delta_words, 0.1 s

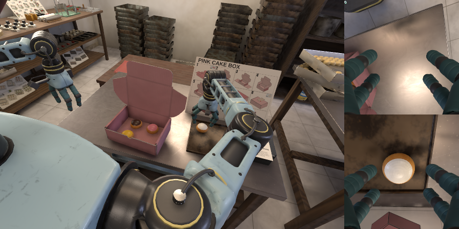R 189 529 577, 0 100 0, -98 0 20, 61, tips 19 -39 131, 19 38 131, -19 39 131, -19 -39 131. L -380 427 531, 0 100 0, -83 0 56, 62, tips 18 39 131, 19 -39 131, -19 -39 131, -19 39 131. Base. Camera 1447, 5 66 75, 100 -8 0

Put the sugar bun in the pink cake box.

R right 4 down 32 away 1 tipaway 0 open 1t500500500i500500500m500500500r500500500 L right 0 open 1t500500499i500499499m500500500r500500500 B500500500
